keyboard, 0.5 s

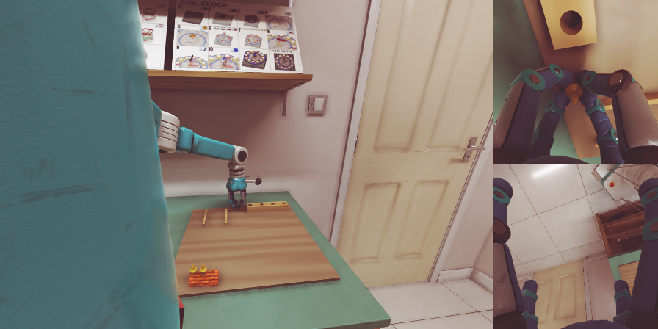R 368 -208 -329, 0 100 0, -51 0 86, 126, tips 0 -73 123, 72 0 123, 0 72 123, -72 0 123. L -40 351 615, 0 100 -1, 66 -1 -75, 9, tips 0 10 123, 12 0 122, 0 -13 122, -11 0 123. Base. Head 60 16. Camera 1185, 0 28 96, 100 0 0

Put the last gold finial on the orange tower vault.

L> a9 r28 s59 e16 x9
